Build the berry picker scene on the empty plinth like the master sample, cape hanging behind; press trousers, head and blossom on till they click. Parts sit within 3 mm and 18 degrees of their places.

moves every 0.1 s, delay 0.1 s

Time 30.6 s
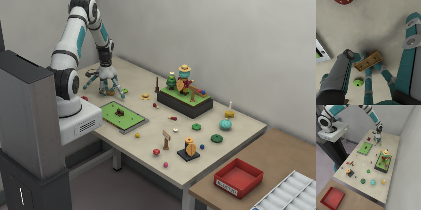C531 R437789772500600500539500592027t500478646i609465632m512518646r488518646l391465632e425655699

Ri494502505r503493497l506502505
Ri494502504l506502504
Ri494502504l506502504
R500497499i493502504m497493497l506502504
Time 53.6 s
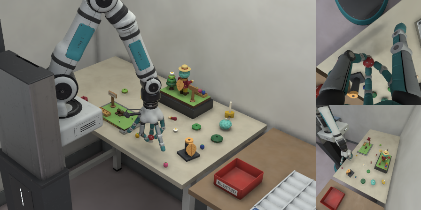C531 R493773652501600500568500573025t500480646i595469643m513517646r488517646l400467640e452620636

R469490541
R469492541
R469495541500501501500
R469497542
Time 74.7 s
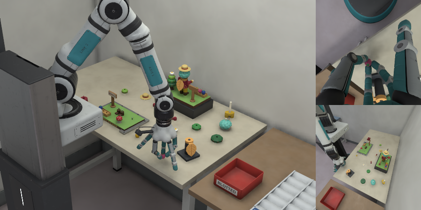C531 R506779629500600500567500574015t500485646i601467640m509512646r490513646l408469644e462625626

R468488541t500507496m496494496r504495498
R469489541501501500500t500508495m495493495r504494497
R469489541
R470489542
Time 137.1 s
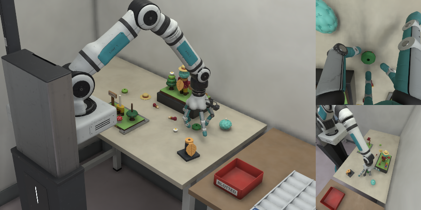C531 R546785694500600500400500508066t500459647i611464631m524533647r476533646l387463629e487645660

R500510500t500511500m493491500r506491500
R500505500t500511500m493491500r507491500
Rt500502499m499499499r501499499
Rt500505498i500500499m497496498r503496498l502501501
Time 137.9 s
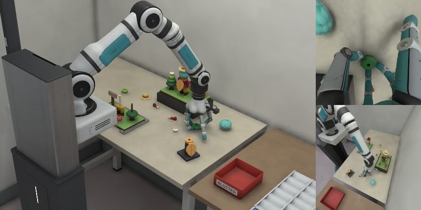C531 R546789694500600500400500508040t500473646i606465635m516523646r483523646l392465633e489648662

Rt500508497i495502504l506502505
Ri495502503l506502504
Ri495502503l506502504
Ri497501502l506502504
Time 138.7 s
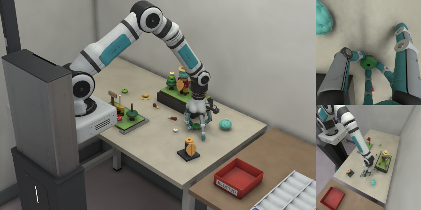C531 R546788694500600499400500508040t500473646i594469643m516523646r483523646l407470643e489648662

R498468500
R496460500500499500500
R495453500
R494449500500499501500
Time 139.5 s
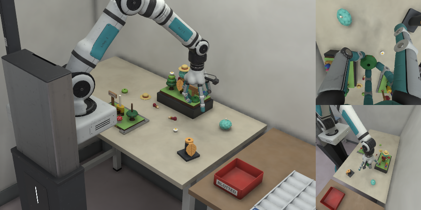C531 R542751695501600500400501504040t500473646i594469643m516523646r483523646l410470645e473629653

R459481506500492501500
R452495507500491501500
R449502507500491500500
R449504507500491500500
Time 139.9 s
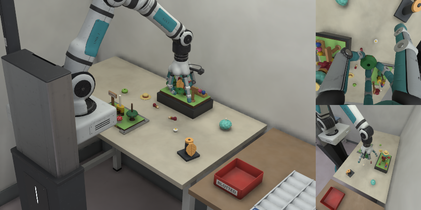C531 R523745698500600500400500491040t500473646i594469643m516523646r483523646l410470645e459620650

R449506507500490501500
R449508507500490501500
R450509507500491501500
R451510507501491501500
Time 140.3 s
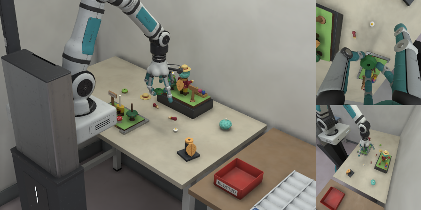C531 R500748701500600499403500477040t500473646i594469643m516523646r483523646l410470645e449616648

R451511506501490501500
R453513506500491500500
R461516505500493500500
R470518503501494501500
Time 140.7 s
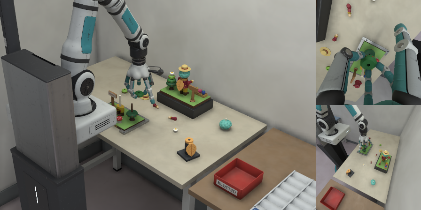C531 R479754704501600500407500463040t500473646i594469643m516523646r483523646l410470645e442614648

R484518501
R495515500
R500509499
hold
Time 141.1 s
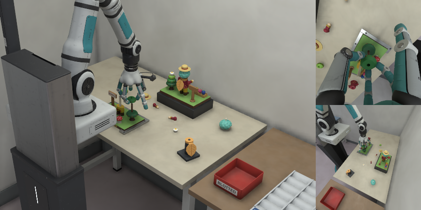C531 R472762705500600500408500460040t500473646i594469643m516523646r483523646l410470645e442616653

hold
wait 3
R501499498
hold
hold
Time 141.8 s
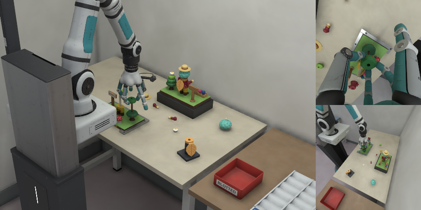C531 R472762705500600500408500460040t500473646i594469643m516523646r483523646l410470645e442616654

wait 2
R501500498
R502501498500501500500
R501502498
R500503499
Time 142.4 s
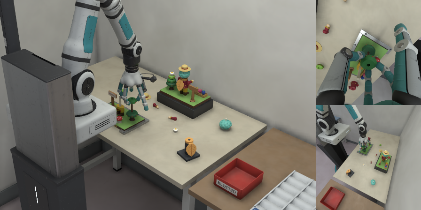C531 R473762705500600500408500461040t500473646i594469643m516523646r483523646l410470645e443616654

R500503499
R500502499
R500501499
R500501499
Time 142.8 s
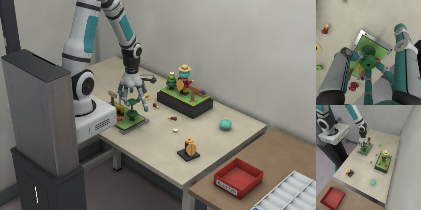C531 R473764705500600500408500461040t500473646i594469643m516523646r483523646l410470645e444617655

R500502498
R500503498
R500504498
R500504499
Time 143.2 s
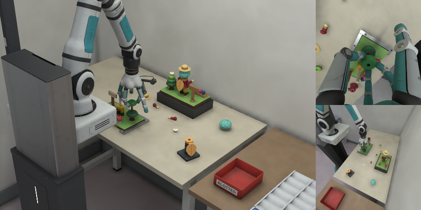C531 R473765705500600500408500461040t500473646i594469643m516523646r483523646l410470645e444617656

R500504499
R501504499
R501505499
R500505499
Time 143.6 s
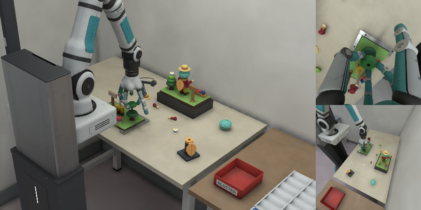C531 R473768705500600500408500461040t500473646i594469643m516523646r483523646l410470645e445618658

R500504498
R500504498
R500505499
R500505499
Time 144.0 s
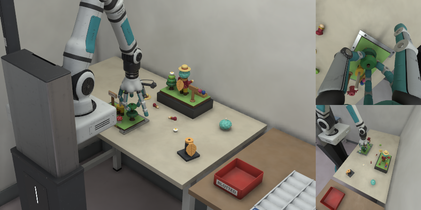C531 R473770705500600500408500461040t500473646i594469643m516523646r483523646l410470645e446619660

R500504499
R500504498
R500505498i499501500r505495498l501501500
R500505499
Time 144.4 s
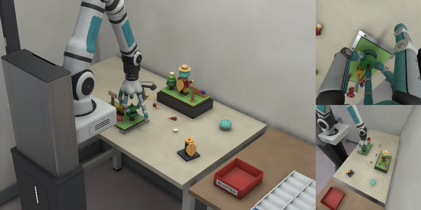C531 R473773705500600500408500461040t500473646i594469644m516523646r483523646l410470645e448621662

R500504499
R500503498i497501501
hold
hold
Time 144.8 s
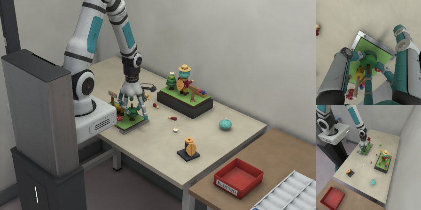C531 R473775705500600500408500461040t500473646i591471644m517523646r484523646l411471645e449622663

R500499499
hold
Rt500504499m497497499r502497499
R500500499t500501500m500499500r500499500
Rt500499500m500501500r500501500
Rm500501500r500501500
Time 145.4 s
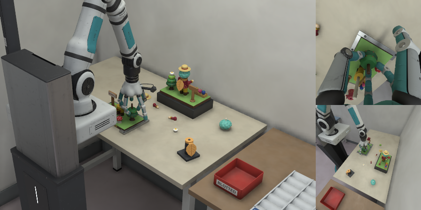C531 R473775705500600500408500461041t500472646i590471645m517523646r483523646l411471645e449622664

Rt500499500m501501500r499501500
Rr499501500
R500495498t500495500i502499499m503504500r497504500l498499499
R500485498t500491500i511496494m504506500r496506500l489496494
R500473500i516495490l484495491
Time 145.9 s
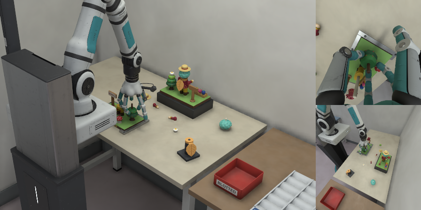C531 R473773705500600500408500461048t500469646i591470644m519526647r481526646l410471644e448622663

R499462503i515495490l487496492
R498457511499502500500i511496492m501502500r499501500l488496491
R496458523499504500500i508498494m501501500l491497492
R493468536500506500500i505498495l493498494
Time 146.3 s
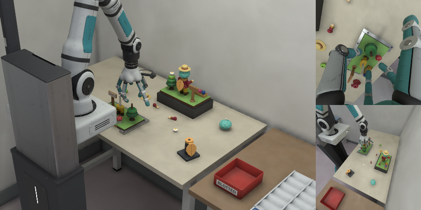C531 R472757709500600500407500463059t500462646i608465633m522530647r478530646l393465634e441616653

R492482546500508500500i503499497
R491496551500509500500l498499498
R491505551500508500500
R491514549500508500500
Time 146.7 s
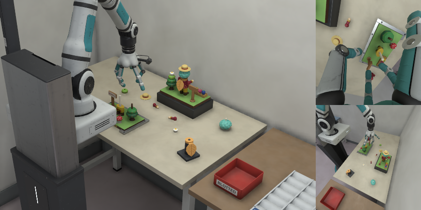C531 R468751730501600499403500474059t500462646i612463629m522531647r478530646l388464630e440618659

R492521547501508500500
R492526545501507501500
R492528544501507500500
R492529543501508500500
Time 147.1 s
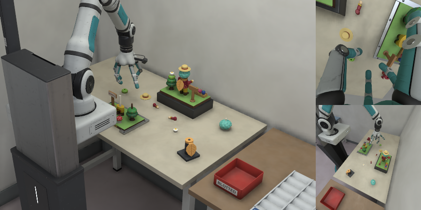C531 R464761751500600498401500486059t500462646i612463629m522531647r478530646l388463629e442628677

R492530542501508500500
R493530540501507500500
R494529535502506500500
R496526525502504500500
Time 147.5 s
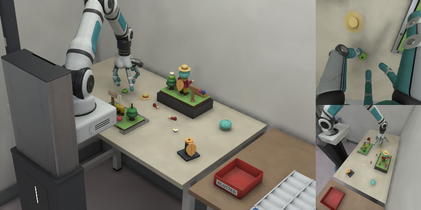C531 R460774770500600498400500497059t500462646i612463629m522531647r478530646l388463629e442644693

R498522512
R499515503
R500506500
hold
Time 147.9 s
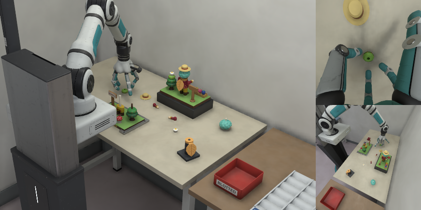C531 R459783776500600499400500500059t500462646i612463629m522531647r478530646l388463629e442653700

hold
hold
R501505498500503500500t500503500m498497500r502497500
R501510497500505500500t500506500m496494500r504494500
R501512497t500509500m494492500r506492500
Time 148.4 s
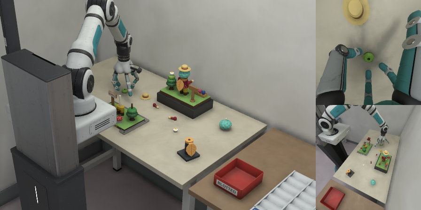C531 R459784776500600500400500501058t500463646i612463629m522530647r479530646l388463629e443654701

R500510498501501500500t500511500m493491500r506491500
R500506499t500511500m493491500r507491500
R500501499t500501499m499498499r501498499
Rt500505498i498501502m497495498r503496498l501501502
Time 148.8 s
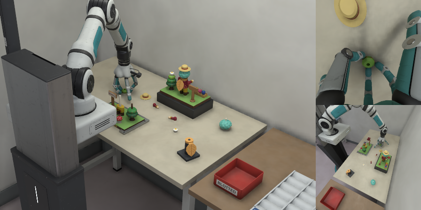C531 R460789775500600500400500504034t500475647i612463629m515521647r485520647l388463629e443657702

Rt500508496i495502504m495494496r504494496l504501503
Rt500510496i494502505m494493496r505492496l506502505
Ri494502505r505493497l506502505
Ri494502505l506502505
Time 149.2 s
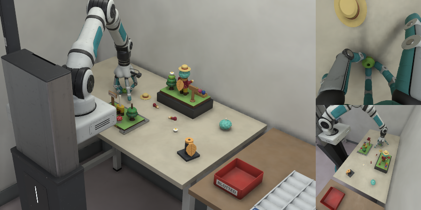C531 R460789775500600500400500504030t500477645i608465633m513518646r487518646l391465632e443657702

Ri494502504l506502505
Ri494502504l506502504
Ri494502504m496494497l506502504
Ri493502504l506502504
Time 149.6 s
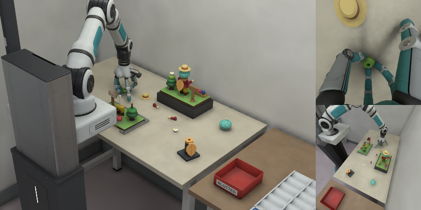C531 R460789775500600500400500504029t500477645i601467638m513518646r487518646l398467638e443657702

Ri493502504l507502504
R500498498i494502504l507502504
R500490498i495502503l507502504
R500480497
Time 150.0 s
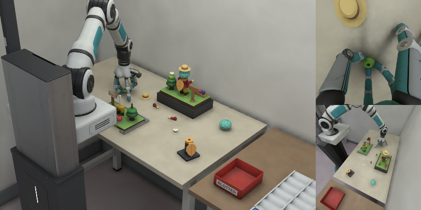C531 R460789775500600500400500504029t500477645i594470643m513518646r487518646l406469642e443657702

R502473489500498500500
R504468479500496500500
R506467468500495500500
R506468461500493500500
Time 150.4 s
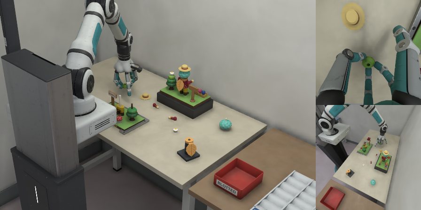C531 R461778771500600500400500501029t500477645i590471644m513518646r487518646l410471645e443647696

R507470458499492500500
R507471457499492500500
R507472456499492500500
R508472455499492500500
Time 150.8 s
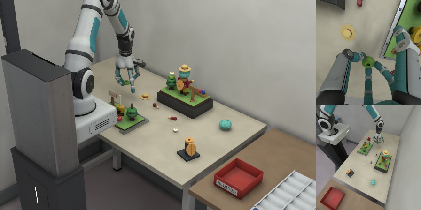C531 R464765753500600500401500490029t500477645i590471644m513518646r487518646l410471645e442632681

R508473455500492500500
R508476455500492500500
R508481454499492500500
R508487452499491500500
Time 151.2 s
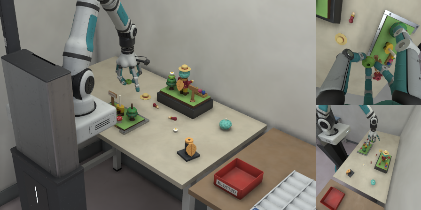C531 R467753733500600501403501478029t500477645i590471644m513518646r487518646l410471645e441620664

R508497451499491500500
R508507452499491500500
R507516462499493500500
R505521473500495500500
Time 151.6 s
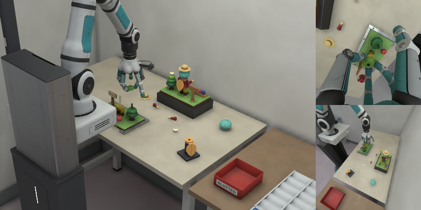C531 R471752712500600500407500464029t500477645i590471644m513518646r487518646l410471645e439615651

R503521485
R501516494
R500509498i498500501r506493496
hold
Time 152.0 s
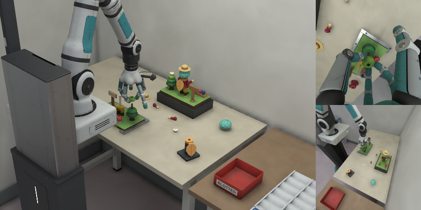C531 R473761705500600500408500460029t500477645i590471644m513518646r487518646l410471645e442616653

hold
hold
hold
R501499498500502500500
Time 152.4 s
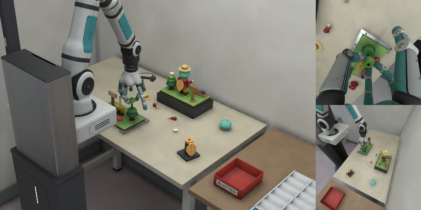C531 R472762705500600500408500460029t500477645i589471645m514518646r487518646l410471645e442616654

R501501498
R501503498500501500500
R500503498
R500502499
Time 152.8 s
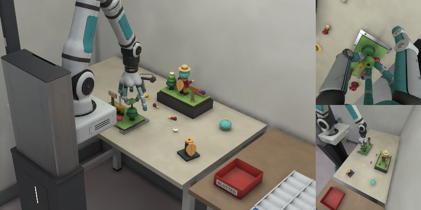C531 R473763705500600500407500462029t500477645i589471645m514518646r487518646l410471645e443616654

R500502499
R500502499
R500501498
R500501498
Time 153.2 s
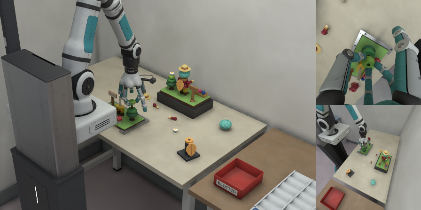C531 R473764705500600500407500462029t500477645i589471645m514518646r487518646l410471645e443617655

R500503499
R500504499
R501504499
R501504499
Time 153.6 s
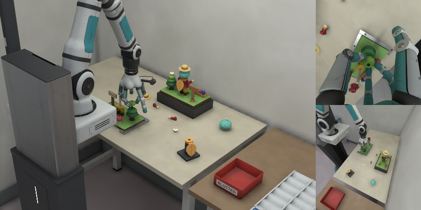C531 R473766705500600500407500462029t500477645i589471645m514518646r487518646l410471645e444618656

R500503499
R500503498
R500504498m495495498r505492496
R500504498
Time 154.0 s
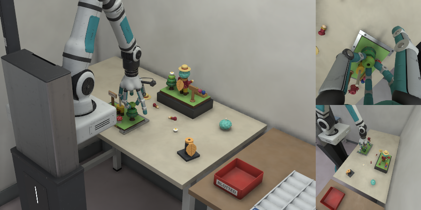C531 R473768705500600500407500462029t500477645i589471645m514518646r487518646l410471645e445618658

R500504499
R500504499
R500503499
hold
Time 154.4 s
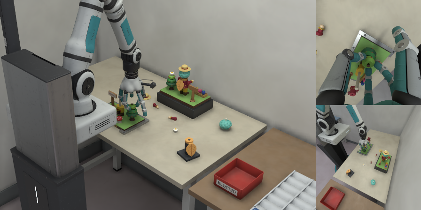C531 R473770705500600500407500462029t500477645i589471645m513518646r487518646l410471645e446619660

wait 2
Rt500504498m498497498r503496498
R500500498t500501500m500499500r500499500
Rt500499500m500501500r500501500
Rm500501500r499501500
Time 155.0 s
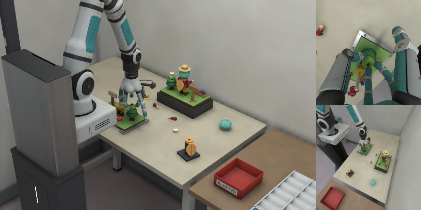C531 R473770705500600500407500462030t500476646i589471645m514518646r487518646l410471645e446620660

Rt500499500m501501500
R500498499m501501500r499501500
R500490499t500495500i502500499m503504500r497504500l498500499
R500480499500501500500t500491500i512496493m505508500r495507500l488496493
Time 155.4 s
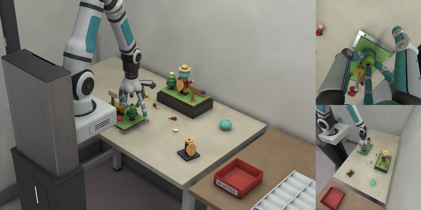C531 R473770705500600500407500462033t500475646i589471645m514520647r486520646l410471645e446619660

R497468500500505500500t500488500i513496492m507510500r493510500l487496492
R494461503500510500500t500488500i513496492m507510500r493510500l486495491
R488467507500519500500t500493500i511496492l488496491
R482477511500528500500i509497493m503504500r497504500l490497492
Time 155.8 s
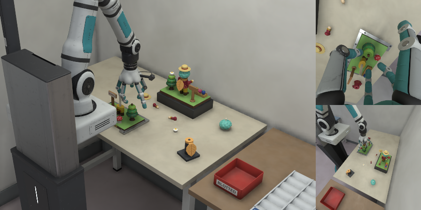C531 R471757705500600500405500470057t500463646i601467638m521529646r479529646l398467638e440615650

R479486513500532501500i508498494
R479493513500533501500
R480496513500534500500i503499497l498499498
R480497512500533500500
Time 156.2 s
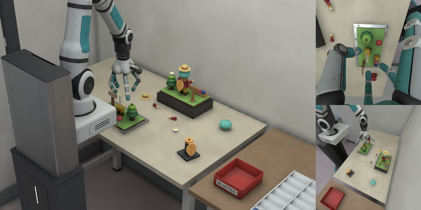C531 R462750711500600500401500516065t500460646i612464630m524533647r476533646l388464630e435613647

R480497512501533501500
R480497512501533501500
R480497512500533500500
R480498512500533500500
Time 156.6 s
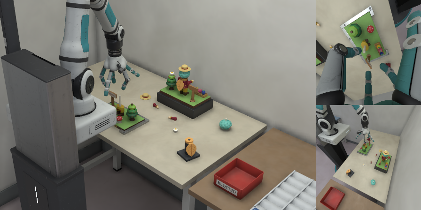C531 R453749717500600500422500562065t500460646i612464629m524533647r476533646l388463629e433613649

R480500512501533500500
R480502512501533501500
R480503512500533501500
R480504513500533500500
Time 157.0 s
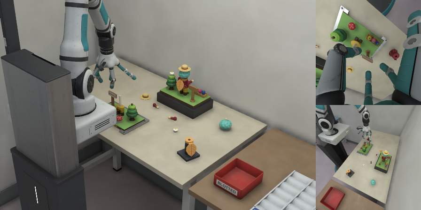C531 R444750723501600500462500593065t500460646i612463629m524533647r476533646l388463629e431614652

R479505513501533500500
R479506512501533501500
R480506512501533501500
R480507512500533500500
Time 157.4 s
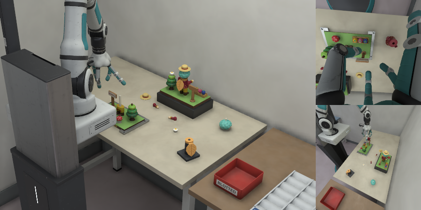C531 R435752729500600500513500599065t500460646i612463629m524533647r476533646l388463629e428616658

R480511512500533500500
R480515512501533501500
R480518513501533501500
R480521512500533500500
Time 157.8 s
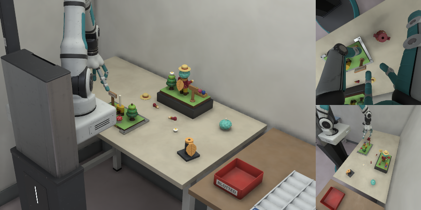C531 R425757735500600500560500580065t500460646i612463629m524533647r476533646l387463629e426620666

R479522512500533500500
R480523512501532500500
R482523511501529500500
R484523509501525501500
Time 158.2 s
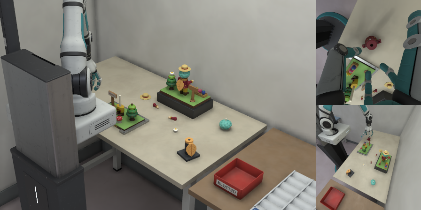C531 R416768741501600499591500541065t500460646i612463629m524533647r476533646l387463629e421626677

R490522505501516501500
R496519501500507500500
R500510499
hold
